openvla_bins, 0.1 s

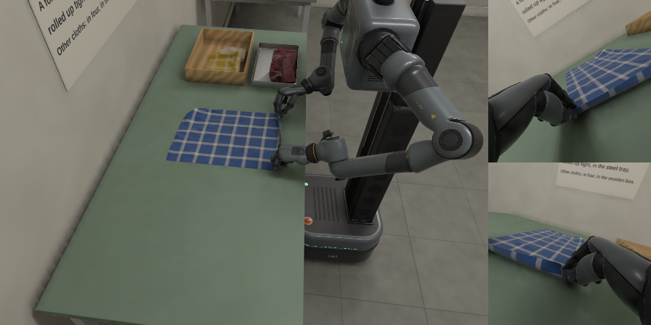R 146 -200 1466, -38 87 30, -92 -32 -22, 0, tips 17 40 125, 24 53 125, 6 48 125, -14 43 56. L 120 1 1274, -37 47 80, 92 32 23, 0, tips 15 -37 124, 24 -50 125, 6 -47 124, -14 -42 57. Base. Camera 963, 1 -68 -73

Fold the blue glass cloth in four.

128 128 128 128 128 128 0 128 128 128 128 128 128 128 128 128 128 128 128 128 128 128 128 128 128 0 128 128 128 128 128 128 128 128 128 128 128 128 128 128 128
